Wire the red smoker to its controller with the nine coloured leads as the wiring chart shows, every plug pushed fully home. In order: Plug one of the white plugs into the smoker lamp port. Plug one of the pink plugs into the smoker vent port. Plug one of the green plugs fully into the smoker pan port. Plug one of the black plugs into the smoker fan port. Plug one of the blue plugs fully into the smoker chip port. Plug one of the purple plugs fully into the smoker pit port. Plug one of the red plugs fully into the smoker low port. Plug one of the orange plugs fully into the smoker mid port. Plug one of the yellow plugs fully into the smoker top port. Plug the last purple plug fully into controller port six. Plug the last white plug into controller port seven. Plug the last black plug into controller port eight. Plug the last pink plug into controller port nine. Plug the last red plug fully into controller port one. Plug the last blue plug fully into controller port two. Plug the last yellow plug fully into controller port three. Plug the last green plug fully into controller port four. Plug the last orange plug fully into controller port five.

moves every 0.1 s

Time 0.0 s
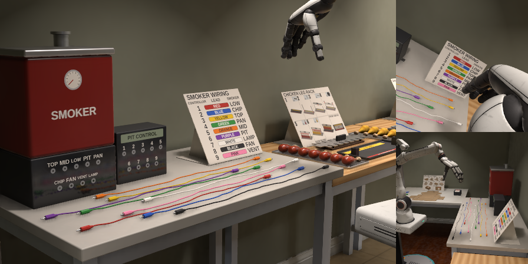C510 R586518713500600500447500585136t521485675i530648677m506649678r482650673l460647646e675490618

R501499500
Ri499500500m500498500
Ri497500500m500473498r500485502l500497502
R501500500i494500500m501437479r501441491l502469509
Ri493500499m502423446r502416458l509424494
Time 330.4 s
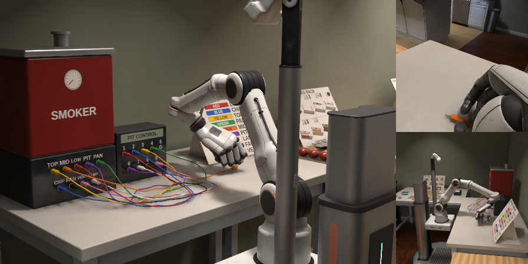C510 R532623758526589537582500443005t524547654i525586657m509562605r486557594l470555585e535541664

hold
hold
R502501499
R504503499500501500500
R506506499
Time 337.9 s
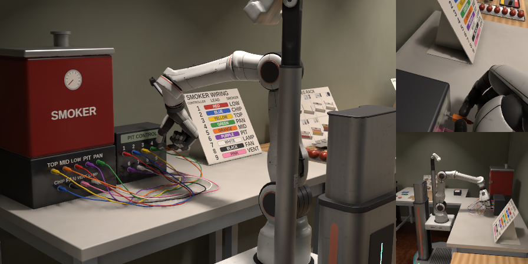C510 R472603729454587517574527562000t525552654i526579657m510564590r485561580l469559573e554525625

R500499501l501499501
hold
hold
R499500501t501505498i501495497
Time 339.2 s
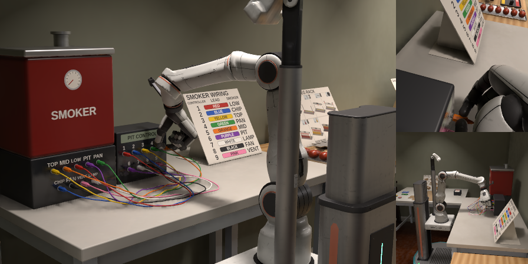C510 R470603730454587517574527562000t524552654i526579656m510564589r486561579l469559572e553526626

R500499500t500501500i500499500l500500501
Rt500499500i500501500
R501500499t500498500i500502500
R503501496t500498499i500502499
R506501493t501498500
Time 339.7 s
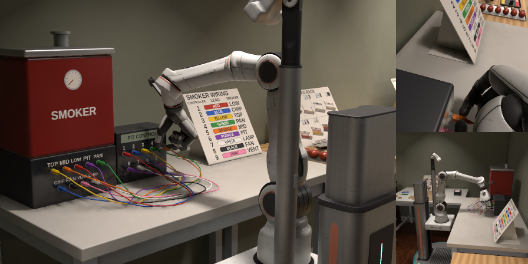C510 R471603730454587517574527562001t524550654i526581656m510564589r486561580l468559573e554526626

R506501492t500498500
R505501493t500500501
R503501496t500501500
Rt500501500i500501501m500499503r500499502l500499502
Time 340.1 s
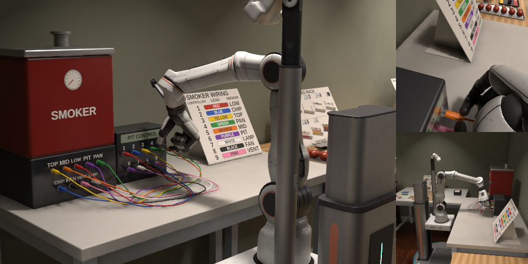C510 R473604727454587517574527562002t524550655i526582656m510564589r486561580l468559573e556525624

Ri499502501m500499508r500498506l501498505
Rm499498510r500495507l502497507
Rt500503500i500497500m499499513r500497512l502497510
Rt500505500i501495500
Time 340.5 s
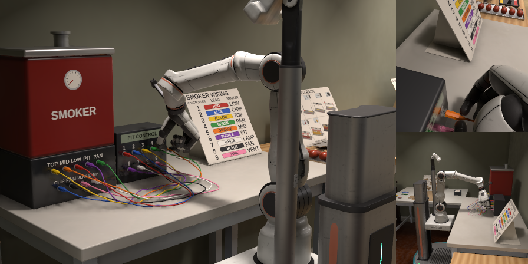C510 R473604727454587517574527562001t524550654i525584657m509561600r486557588l470556581e556525624

Ri501495500m500501505
Rt500504500i501495500
Rt500499500i500499499
Rt501505497i501493496m500500498r500501498l500501498
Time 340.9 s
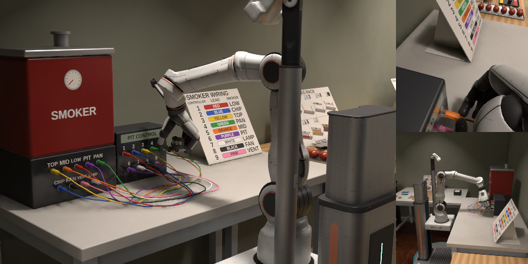C510 R473604727454587517574527562000t524554655i526579658m509562605r486557594l470555585e556525624

Rt502512493i502488492m500499495r500500496l501500496
Rt503516491i503484491r500500496l501501496
Rt502513494i502488494m500500495r500500496l501501496
Rt502510496i502491496m500500495r500500496l501501496
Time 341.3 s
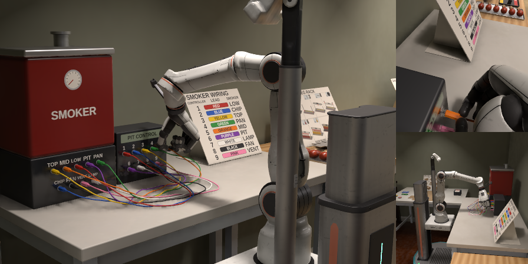C510 R473604727454587517574527562000t524555654i526577656m509561600r486557589l470556580e556525624

Rt501510495r500500496
Ri502490495m500500496r500501496l500501497
Rt502513494i502488494m500500496r500501496l500501497
Rt502517491i502485491m500500496r500501496l500501497
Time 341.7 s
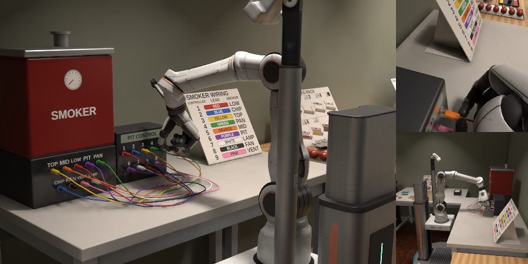C510 R473604727454587517574527562000t524555655i527577656m509561594r486558584l470558576e556525624

R499499501t502514493i502487493m500500496r499501496l500501497
R498499502m500501497l500501497
R497499503t502512494i502489494r499502498
R496499503t503514493i503487493m500502498l500501499
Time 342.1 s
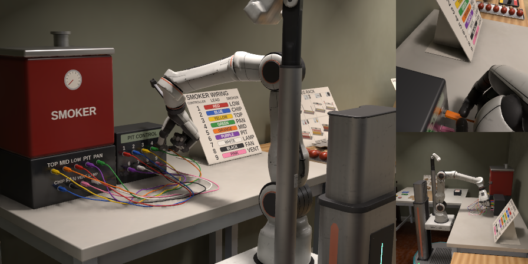C510 R472604727454587517574527562000t523555655i526577656m509562590r486559580l469559573e555525624

R495500504t503517491i503484491r500502499
R495500504500499500500t504519490i504482490r500502499
R495499504t503520489i502480488
R495499504t504523487i502478486
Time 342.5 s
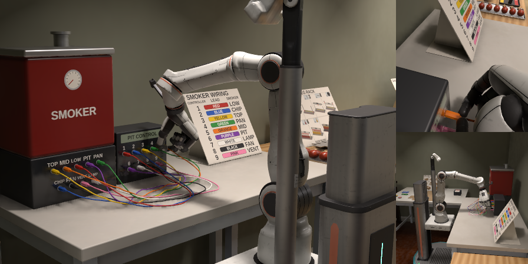C510 R472604728454587517574527562000t523556654i526577656m509564589r486561579l469560572e554525625

hold
R495499504
Rt505522487
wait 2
R497499501t505520489i504481489m500500502r500500501l501499501
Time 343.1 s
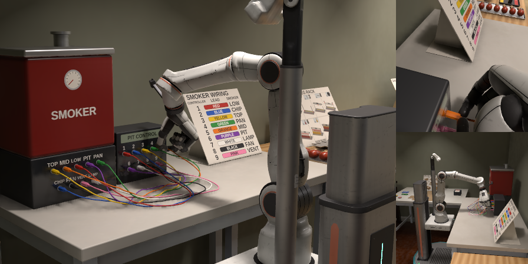C510 R471604728454587517574527562000t522556654i526577656m509564589r486561579l469560572e554525625

R499499500t504509494i502491494m500501505r500497504l501499502
R499499499t502496499i499504499m500499512r500499507l501498506
Rt502491501i499509501m499498513r500498508l501498507
R501497499t501490501i498509501
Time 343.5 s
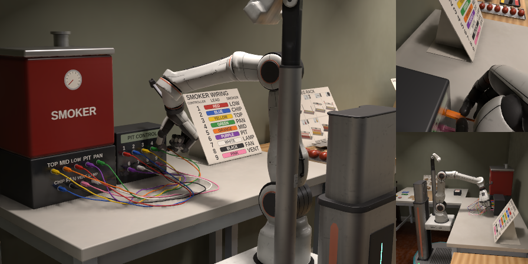C510 R471604728454587517574527562000t524553654i526582655m509562600r486559586l469557578e554525625

R505494498i499507501m500499505r500500503l500499502
R510488496t500498500i500502500m500500503r500500503l500500502
R514482493i500499500l500500502
R520481486t500501500r500500503l500500502
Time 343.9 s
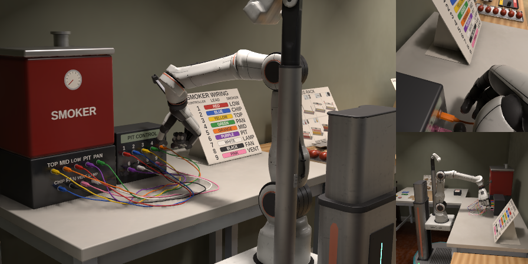C510 R475599726454587517573527562006t524546655i525587656m509561605r486558591l469557581e558525622

R524480479t500501500r500499502l500500502
R522471478r500499502
R517462481r500499502l501499502
R512455485
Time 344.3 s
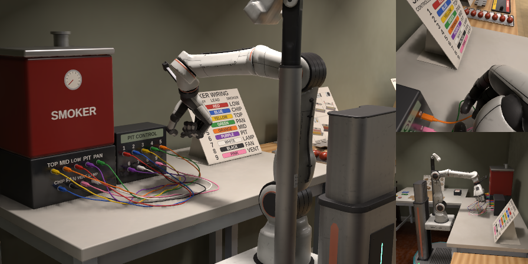C510 R484587717453587517573527562005t524547655i525587657m509561605r486557593l469556584e568526613

R508453489
R505456491
R504460492
R503467494
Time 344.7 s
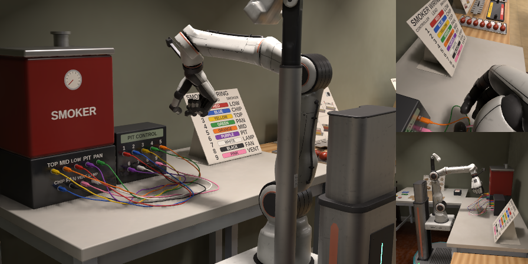C510 R487568712454587517573527562005t524547655i525587657m509561605r486557594l470555584e570526611

R502474496
R501484497
R501490498
R501495500
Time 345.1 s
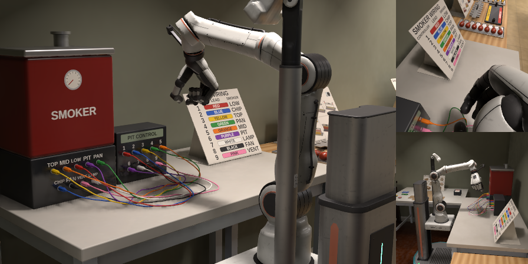C510 R487560711454587517573527562005t524547655i525587657m509561605r486557594l470555584e570526611

hold
hold
R500499500
hold
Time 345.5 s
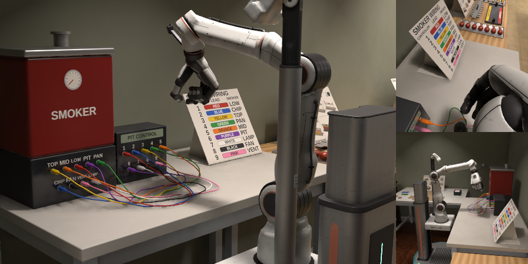C510 R487559711454587516573527562005t524547655i525587657m509561605r486557594l470555584e570526611

hold
hold
hold
hold
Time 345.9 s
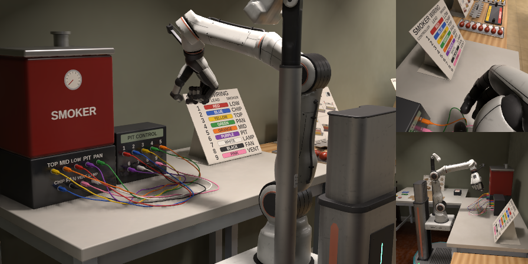C510 R487559711454587516573527562005t524547655i525587657m509561605r486557594l470555584e570526611

done
